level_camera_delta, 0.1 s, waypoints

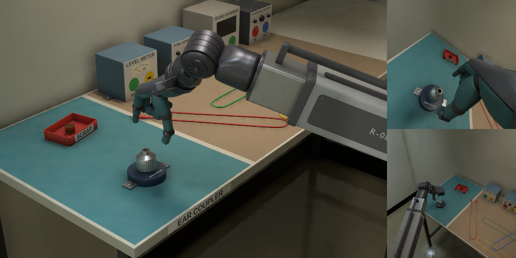R -90 575 1099, -10 99 3, -68 -9 73, 51, tips 15 -1 122, 16 96 121, 6 36 86, -9 31 74, -18 32 66. Base. Camera 695, 0 47 88, 100 0 0

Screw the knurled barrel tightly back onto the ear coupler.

R521455494508490518502t500499500i500501500m500500500r500501504l500501504 B500500500
